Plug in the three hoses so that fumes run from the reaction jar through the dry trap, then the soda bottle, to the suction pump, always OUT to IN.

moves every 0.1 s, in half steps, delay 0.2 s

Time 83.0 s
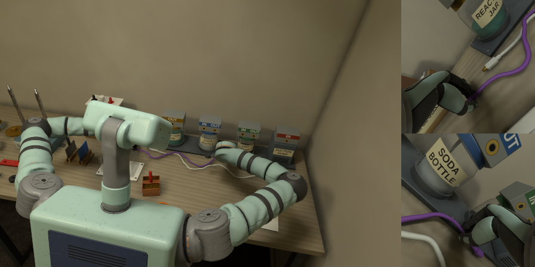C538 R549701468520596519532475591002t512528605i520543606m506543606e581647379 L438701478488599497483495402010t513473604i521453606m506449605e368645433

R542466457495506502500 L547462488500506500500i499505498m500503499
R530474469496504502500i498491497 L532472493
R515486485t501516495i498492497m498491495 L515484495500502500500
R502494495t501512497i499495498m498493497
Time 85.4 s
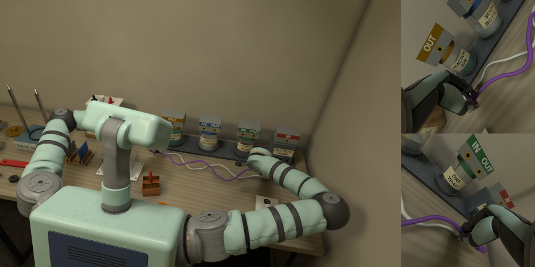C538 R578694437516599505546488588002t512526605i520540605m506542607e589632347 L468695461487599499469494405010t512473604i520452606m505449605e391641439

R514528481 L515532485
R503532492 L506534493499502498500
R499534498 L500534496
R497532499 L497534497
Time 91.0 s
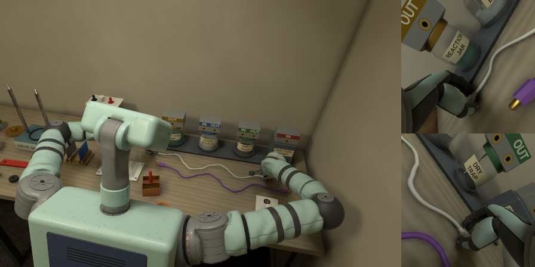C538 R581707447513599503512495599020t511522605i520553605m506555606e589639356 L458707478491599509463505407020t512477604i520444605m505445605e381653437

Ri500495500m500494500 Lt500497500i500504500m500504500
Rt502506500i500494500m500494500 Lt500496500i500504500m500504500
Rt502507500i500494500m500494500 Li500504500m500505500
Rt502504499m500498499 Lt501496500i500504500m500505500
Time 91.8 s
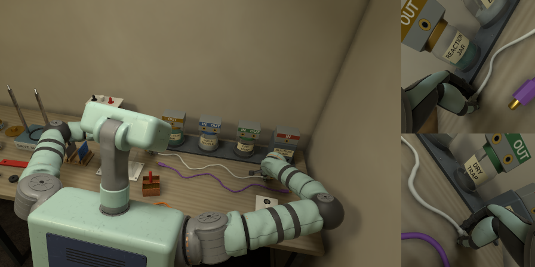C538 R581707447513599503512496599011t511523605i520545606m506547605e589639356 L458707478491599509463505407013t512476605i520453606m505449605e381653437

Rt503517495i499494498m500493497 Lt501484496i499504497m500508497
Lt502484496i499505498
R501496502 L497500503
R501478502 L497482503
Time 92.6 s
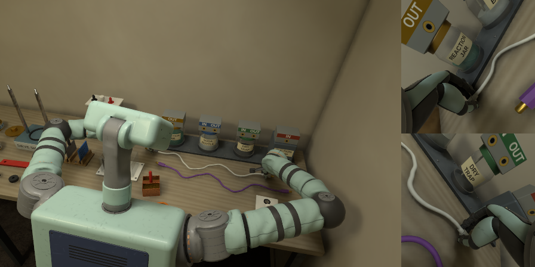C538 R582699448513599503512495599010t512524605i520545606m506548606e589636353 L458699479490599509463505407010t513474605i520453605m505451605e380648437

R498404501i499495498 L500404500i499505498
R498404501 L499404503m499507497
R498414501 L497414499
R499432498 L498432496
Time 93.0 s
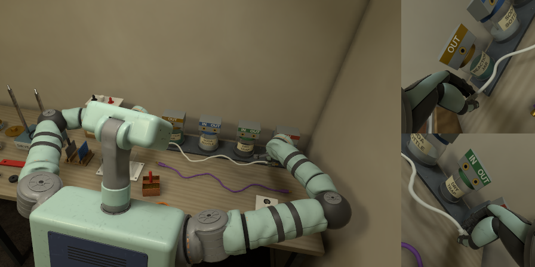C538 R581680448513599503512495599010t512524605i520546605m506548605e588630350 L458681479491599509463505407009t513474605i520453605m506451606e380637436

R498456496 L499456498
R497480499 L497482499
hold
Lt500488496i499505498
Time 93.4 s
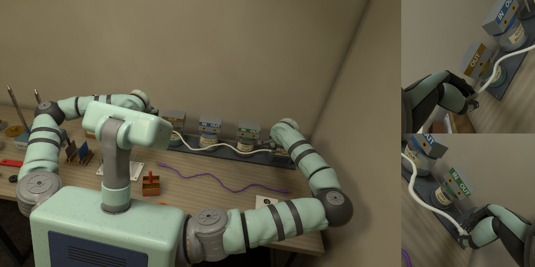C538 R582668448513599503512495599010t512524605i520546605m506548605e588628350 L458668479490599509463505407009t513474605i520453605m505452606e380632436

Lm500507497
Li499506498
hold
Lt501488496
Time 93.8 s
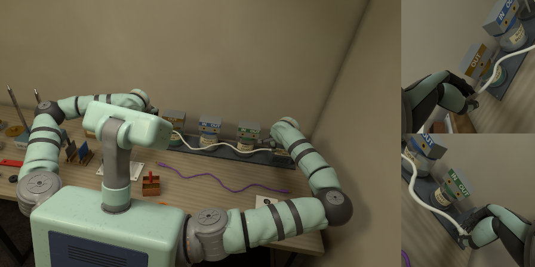C538 R581668448513599503512495599010t512524605i520546605m506548605e588628350 L458668479490599509463505407009t513473604i520453605m506452606e380632436

Lt501487496
R496496500498494501500t501515496m499493497 L505496496499506498500t501484495i499507497m499509496
R491496500495484498500i498494498 L518496490500516496500t501483495i499508497
R487494499493474494500e497496514 L526496484501524493500t501483494e501510502
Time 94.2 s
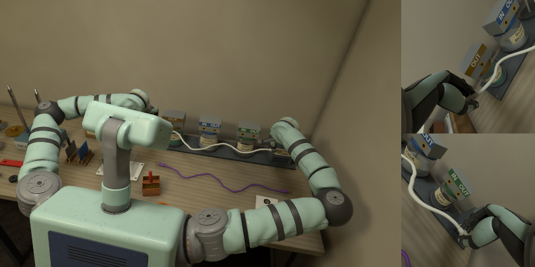C538 R581668448513599503511496599010t512524605i520546605m506548605e588629351 L458668479491599509462505408008t513473604i520453605m506452606e380632436

R485494500490470493500 L530496483501528493500t502482494i498508497m499509496
R482492499489468494500 L531496482501530493500
R481494502489468494500 L534496483500530491500m499510495
R483492501490468493500 L534496483500530491500
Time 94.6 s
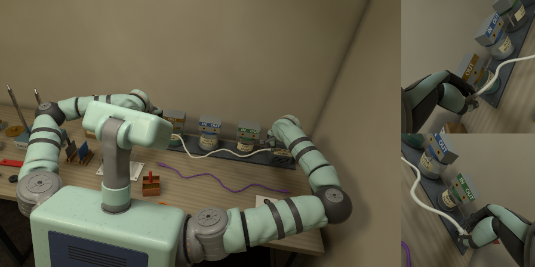C538 R579667448518598499488503599010t511525605i520546606m505548606e587628353 L466668476498599511443508418008t513473604i520453605m505452606e380634436

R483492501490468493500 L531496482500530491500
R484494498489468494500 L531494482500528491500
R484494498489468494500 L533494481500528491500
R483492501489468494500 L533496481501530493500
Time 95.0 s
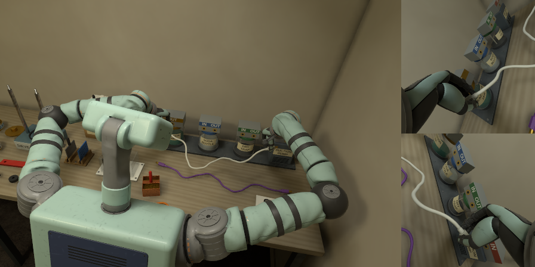C538 R576667448523597496464512593010t511525605i520546606m505548606e587629357 L474667472506599511427513433007t513473604i520453605m505452605e382638437

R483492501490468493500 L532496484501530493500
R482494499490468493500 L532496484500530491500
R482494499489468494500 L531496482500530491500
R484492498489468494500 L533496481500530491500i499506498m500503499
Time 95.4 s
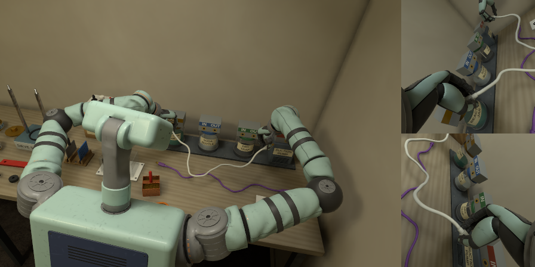C538 R573666449529596496445520581010t511525605i520546606m505548606e586629362 L482667469513599510416516449000t513466602i519456604m505458603e385643438

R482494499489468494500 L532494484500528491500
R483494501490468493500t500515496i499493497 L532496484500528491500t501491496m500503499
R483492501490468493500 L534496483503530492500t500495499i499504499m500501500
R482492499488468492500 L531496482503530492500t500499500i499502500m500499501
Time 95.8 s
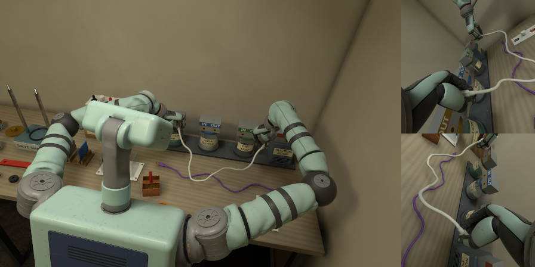C538 R569665449535594496426530561010t511525605i520546606m505548606e584630368 L491667465522597506407523472000t514464602i520457604m505460603e390647439

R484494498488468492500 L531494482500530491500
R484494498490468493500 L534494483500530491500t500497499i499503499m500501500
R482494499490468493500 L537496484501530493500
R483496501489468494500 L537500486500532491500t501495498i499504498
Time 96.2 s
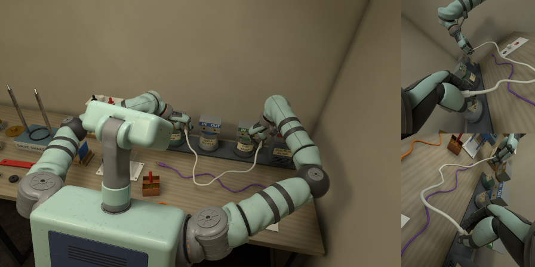C538 R567664449540591497417538541010t511525605i520545605m505548606e582630373 L498666462528596502404528492000t513465603i520456605m505459604e398652440

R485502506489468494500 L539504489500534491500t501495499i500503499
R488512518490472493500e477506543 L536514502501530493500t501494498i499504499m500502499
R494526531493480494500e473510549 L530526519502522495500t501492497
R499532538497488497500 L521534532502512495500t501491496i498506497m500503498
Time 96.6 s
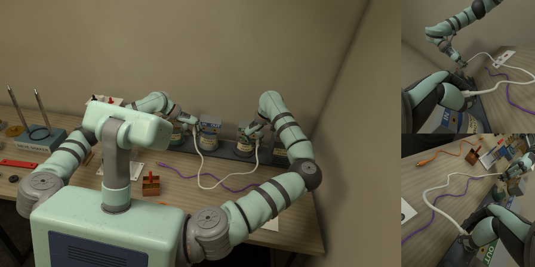C538 R564665451545589501412544516010t511525605i520545605m505548606e578630381 L507667460533594494407534516000t513465603i520456605m505459604e410656439

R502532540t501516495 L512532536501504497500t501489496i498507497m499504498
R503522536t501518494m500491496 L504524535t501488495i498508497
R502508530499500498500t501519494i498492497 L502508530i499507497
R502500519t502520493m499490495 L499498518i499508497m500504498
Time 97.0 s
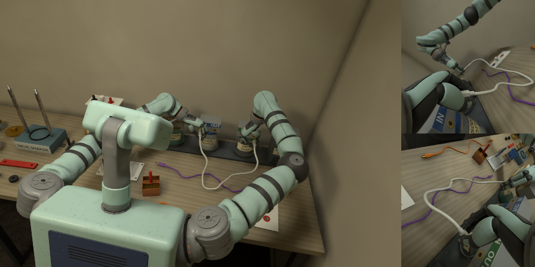C538 R565673460546589502411546508010t511525605i520545605m505548606e572634389 L512675468535593492410536524000t513464602i519457605m505460603e420658437

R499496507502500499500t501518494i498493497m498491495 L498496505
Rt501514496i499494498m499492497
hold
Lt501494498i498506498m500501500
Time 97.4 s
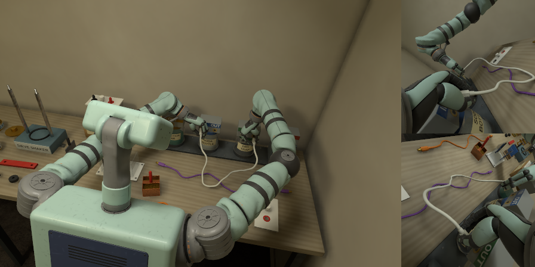C538 R565673463546589502412546508009t511525605i520546605m505548606e570634392 L512676472535593492410536524000t513464602i520457605m505461603e422657436

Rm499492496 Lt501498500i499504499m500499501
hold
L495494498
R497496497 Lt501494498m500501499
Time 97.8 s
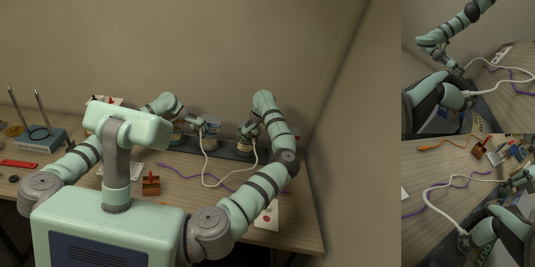C538 R565673464547588502412546508010t511525605i520546606m506548606e570634392 L512676472535593492410536523000t514465603i520456605m505460604e422657436

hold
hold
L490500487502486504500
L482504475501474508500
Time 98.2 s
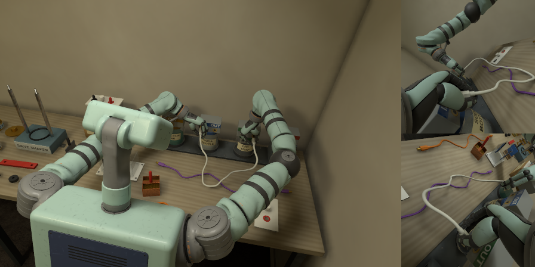C538 R565673464547588502412546508010t511525605i520546606m506548606e570634392 L512675472535593492410536523000t514465603i521457605m505460603e422657436

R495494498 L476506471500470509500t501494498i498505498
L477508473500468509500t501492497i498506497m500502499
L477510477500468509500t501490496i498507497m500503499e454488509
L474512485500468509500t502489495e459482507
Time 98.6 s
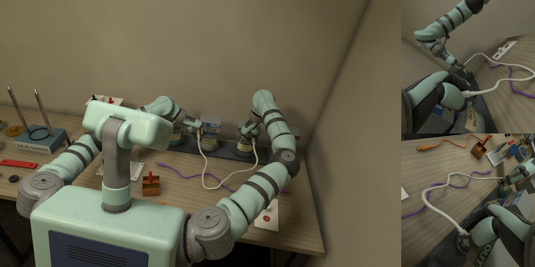C538 R565673464547588502412546508010t511525605i520546606m506548606e570634392 L509677468530595499405530505000t514465603i520457605m505460603e409658439

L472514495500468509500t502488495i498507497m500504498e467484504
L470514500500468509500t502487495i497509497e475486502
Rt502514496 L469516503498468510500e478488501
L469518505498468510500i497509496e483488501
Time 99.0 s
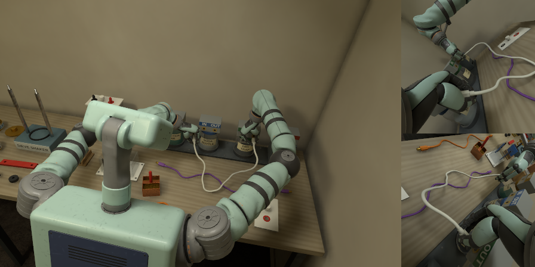C538 R565673464547588502412546508010t511525605i520546606m506548606e570634392 L502682466522597507405523478000t514464603i520457605m505462603e400654440

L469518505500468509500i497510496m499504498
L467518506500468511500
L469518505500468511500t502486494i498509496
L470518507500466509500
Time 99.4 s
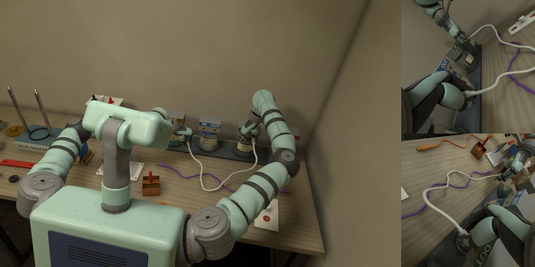C538 R565673464547588502412546508010t511525605i521546606m506548606e570634392 L496686467514599510411517458000t514464603i519457605m504463603e396651440

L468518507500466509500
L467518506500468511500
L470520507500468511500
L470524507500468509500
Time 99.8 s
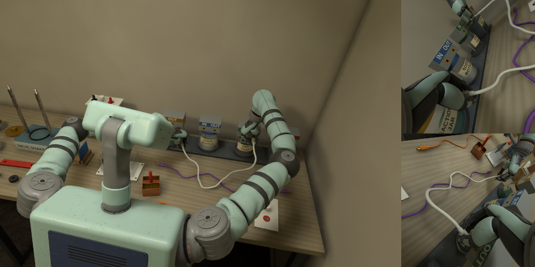C538 R565673464547588502412546508010t511525605i521546606m506548606e570634392 L488692469502599512425510434000t514464603i519457605m504463603e395650440

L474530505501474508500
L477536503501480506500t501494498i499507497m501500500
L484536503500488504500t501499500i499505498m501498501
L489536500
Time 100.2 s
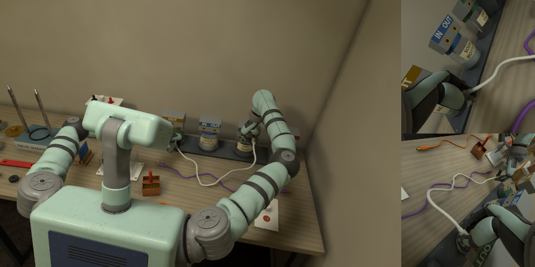C538 R565673464547588502412546508010t511525605i521546606m506548606e570634392 L483698470495599512438506422000t514462602i519457605m504463603e396652440

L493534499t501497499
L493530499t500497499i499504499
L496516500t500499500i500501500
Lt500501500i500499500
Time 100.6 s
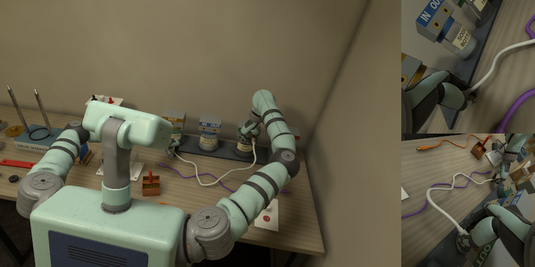C538 R565673464547588502412546508010t511525605i521546606m506548606e570634392 L481707471493599511441505419000t514464603i520457605m505461603e395656439

Lt500501500i500498500m500499500
Lt500502500i500497500m500497500
Lt500503500i500496500m500496500
Lt500506500i501491500m500491501
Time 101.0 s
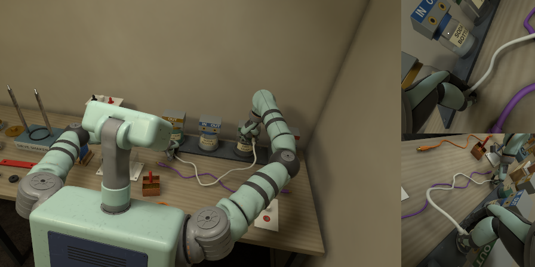C538 R565673463547588502412546508010t511525605i521546606m506548606e570635392 L481707471493599511441505419000t514465603i519457605m505461603e395656439

Lt499514501i501483501m500485502
Lt499520501i500478500m500483501
Lt499522501i500480500m500488501
Lt499520501
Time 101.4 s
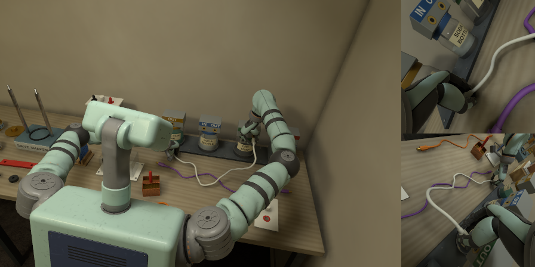C538 R565673464547588502412546508010t511525605i521546606m506548606e570635392 L481707471493599511441505419017t513474603i520443605m505446605e396656439

Lt500516501i500501501
L497500497t500513500i500507501
L497484497t501510500
L493468499t501507501
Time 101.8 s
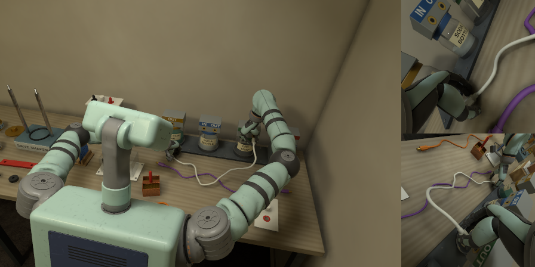C538 R565673464547588502412546508010t511525605i521546606m506548606e570635392 L481707471493599511441505419038t512488604i520436605m505440605e396656439

L485458506t500495501
L478458514t500489501
L476466515t500489500
L480476513t500493500
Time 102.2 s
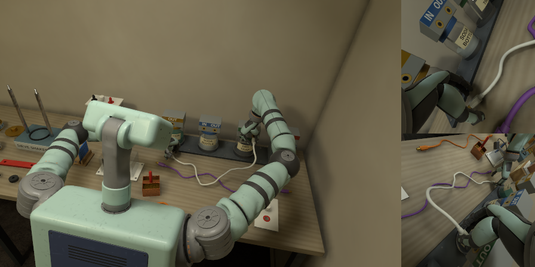C538 R565673464547588502412546508010t511525605i521546606m506548606e570634392 L478700473493599511441505420037t513489605i520439605m505440605e393652440

L488486507
Lt500498500
hold
hold
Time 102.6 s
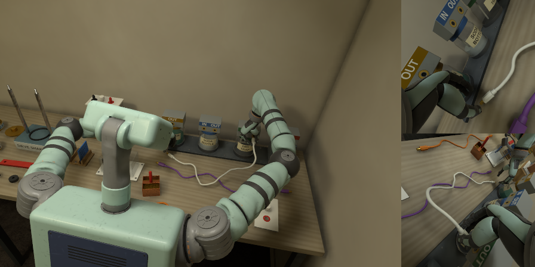C538 R565673464547588502412546508010t511525605i521546606m506548606e570634392 L476697475493599511441505420030t513483605i520439605m505440605e390650439

hold
hold
L501498497
hold
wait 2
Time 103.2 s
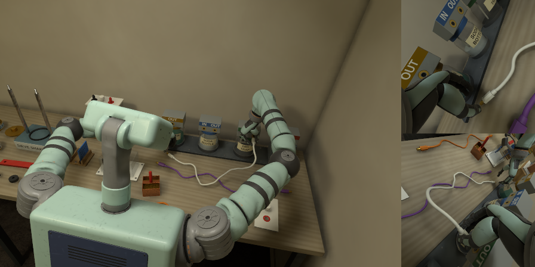C538 R565673464547588502412546508010t511525605i521546606m506548606e570634392 L476697475493599511441505420030t513482605i520439605m505440605e391651439

L510512489500508500500
L524528481500516500500t500498500i500502500m501501500
L523534483500516500500t500496500i500501500
L515534489499512498500t500498500i500502500
L506528493t500496499i500502500m500502500e505518498
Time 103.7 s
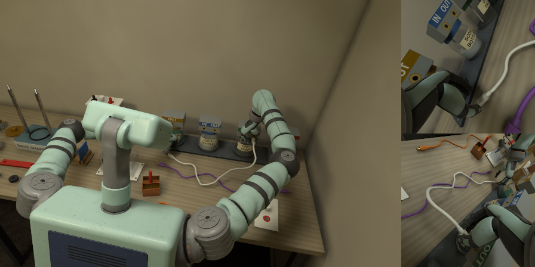C538 R565673464547588502412546508010t511525605i521546606m506548606e570634392 L480701473493599511435504424029t513481605i520440605m505440605e393654439

L500524496t500501500i500501500m500501500e504512498
L497512497t500501500
Lt500499500i500502500m500502500
Lt500498501i500504500m500505500
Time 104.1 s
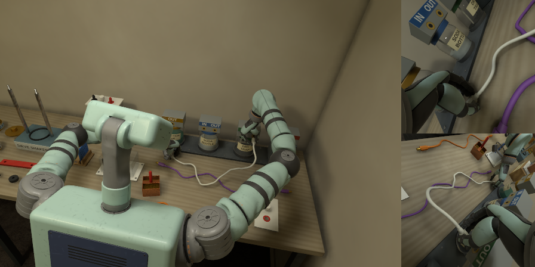C538 R565673463547588502412546508010t511525605i521546606m506548606e570634392 L481707472495599512432505427023t512478604i520442605m506442605e394656439

Li500504500
Lt501497501i500505500m500505500
L498508501t501496500i500505500m500505500
L498508501502500499500t501495500i500505500m500505500
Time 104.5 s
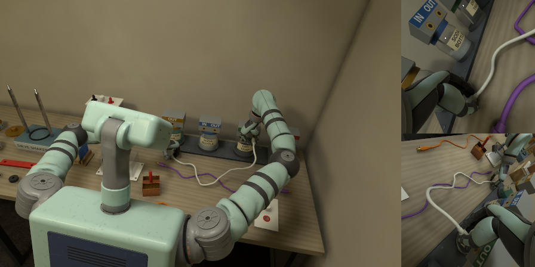C538 R565673463547588502412546508010t511525605i521546606m506548606e570635392 L481707471494599511432504427017t512476605i520446605m506447605e394656439

Lt501494500i500505500m500505500
Lt501499500i500505500m499500500
Li500505500
Li500506500m500499499
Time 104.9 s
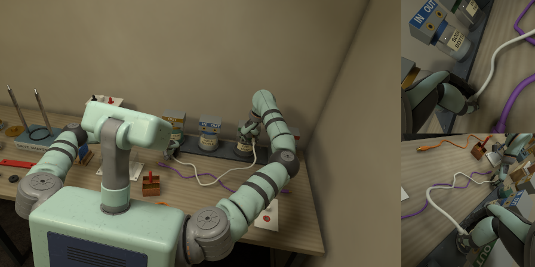C538 R565673463547588502412546508010t511525605i521546606m506548606e570635392 L481707471495599512432505427013t512476605i520451605m506450606e394656439

Lt501491498i500502499m500504499
Lt502486497i499503498m500507498
L496506502t502481495i498505497m500508497
L496492502m500506497
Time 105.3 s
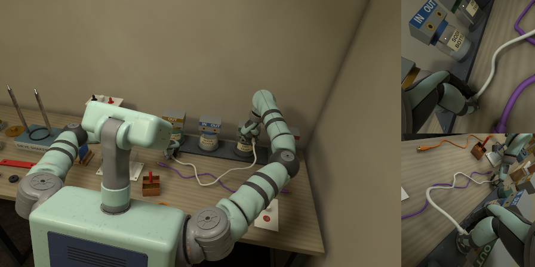C538 R565673463547588502412546508010t511525605i521546606m506548606e570635392 L481707471495599512432505427011t512476605i520454606m505451605e394656439

L496474502m499506497
L498450496t502486496
L497434493t502489497i499505498m499506498
L496422491
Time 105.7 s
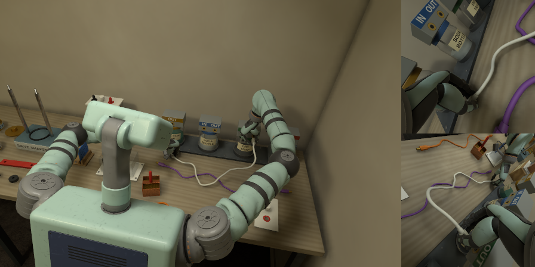C538 R565674464547588502412546508010t511525605i521546606m506548606e570635392 L481702472495599512432505427010t512474605i520453606m505451605e393653440

L498412490
L499410492t501489497
L498414495
L497432493
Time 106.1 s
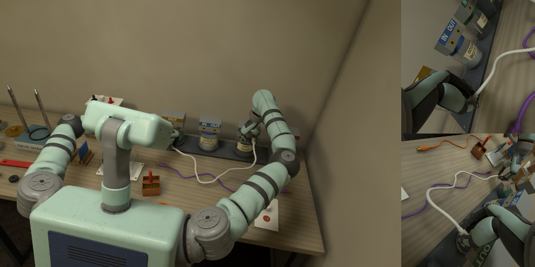C538 R565673464547588502412546508010t511525605i521546606m506548606e570634392 L481684470495599512432505427010t512474605i520453606m505451606e393643440

L498452495
L498472496
hold
hold
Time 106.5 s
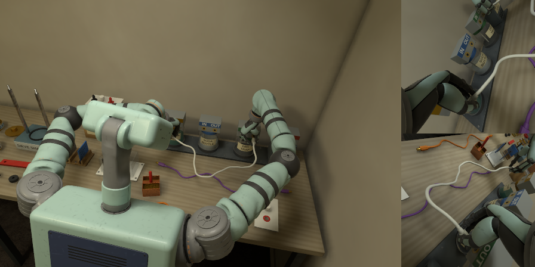C538 R565673464547588502412546508010t511525605i521546606m506548606e570634392 L481673469495599512432505427010t512474605i520453606m505451606e393637439

L497498499
hold
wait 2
L510496493500512496500t500489497m500506497
L521494489503526492500
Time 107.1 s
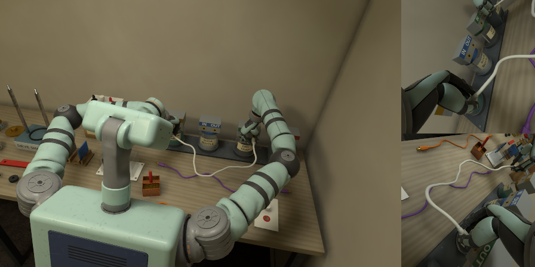C538 R565673464547588502412546508010t511525605i521546606m506548606e570634392 L481673469495599512432505427010t512474605i520453606m505451606e393637439

L526496489502532490500
Rt502514496i498493497m499491496 L527496488501534488500
L529494487503534488500
L529494487504534489500
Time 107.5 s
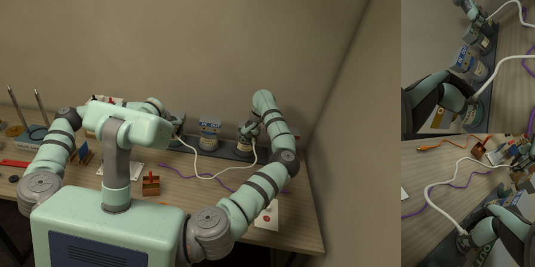C538 R565673464547588502412546508010t511525605i520546606m506548606e570634392 L487673467504599514418511444010t512474605i520453606m505451605e393642440

L529496487502534490500
L529494487501534488500
L529494487501534488500
L527496488503532488500
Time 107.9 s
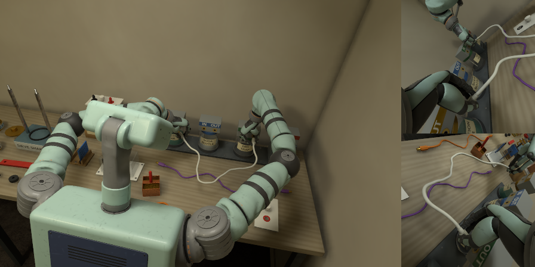C538 R565673464547588502412546508010t511525605i520546605m505548606e570634392 L495672465515598513407519468010t512474605i520453606m505451605e395647440

L527496488503534488500
L527496488501534488500t500489497
L530494489501534488500t500488497m500507497
L530496489504534489500t500487496i499506498
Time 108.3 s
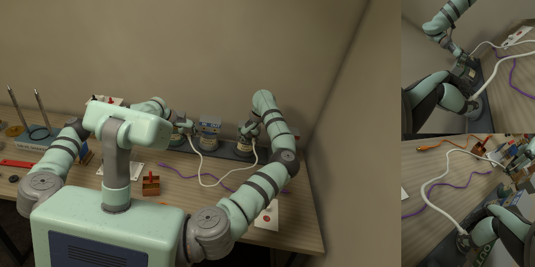C538 R565673464547588502412546508010t511525605i520546605m505548606e570634392 L501672463525596510404526490010t512474605i520453606m505451605e399653440

L531498495504534489500t501485495i499507497m500508496
L528498505502532490500t501484495
L521504523501520493500
L515508539503508497500
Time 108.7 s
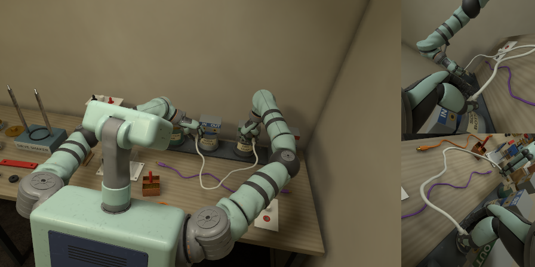C538 R565673464547588502412546508010t511525605i520546605m505548606e570634392 L509672463535594504407534515009t511474605i520454605m506451605e409658439

L508504538
L503498527502500499500
L499496513
L497496503500500500500
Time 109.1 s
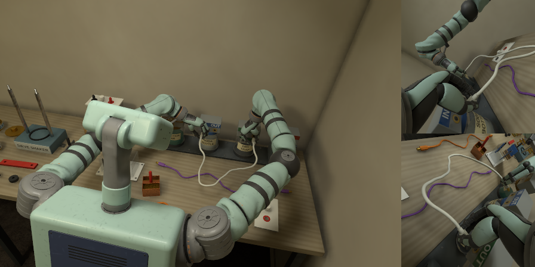C538 R565673464547588502412546508010t512525605i520546605m505548606e570634392 L512673470537593503409536522009t511474605i520454605m506451605e416658438

Lt502487496i499505498m499508497
Lt501489497i499504499m499507498
hold
Lm499507497
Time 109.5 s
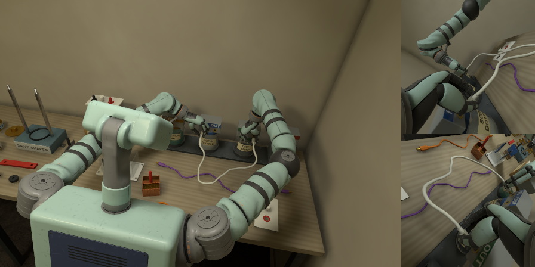C538 R565673464547588502412546508010t512525605i520546605m505548606e570634392 L512673472537593502409536522010t512474605i520453605m506451605e417657438

hold
hold
hold
R497494499500498500500 L497494499494496501500
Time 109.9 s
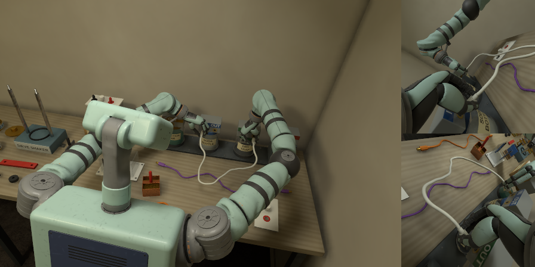C538 R565673464547588502412546508010t512525605i520546605m505548606e570634392 L512673472537593502409536522010t512474605i520453606m506451606e417657438

R498494501502496499500 L499492503490492502500
R497494503502496499500 L500494504
R499496503 L500496504
R500496504 L498496505
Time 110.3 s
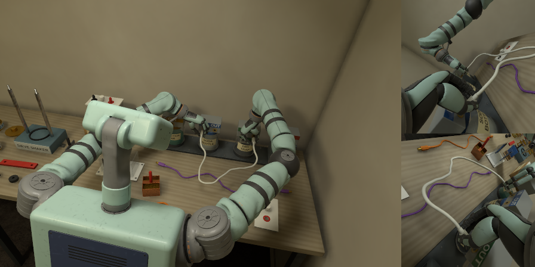C538 R565673464547588504412546506010t512525605i520546605m505548606e570634393 L512673473536593500408536517010t512474605i520453606m506451606e418656437

R499496507 L498496505
R499496507t500514496 L499496507
R498496505t502516496m499492497 L499496507
Rt502517495i498492497m499491496 L498498505t502487496i499505498m499508496
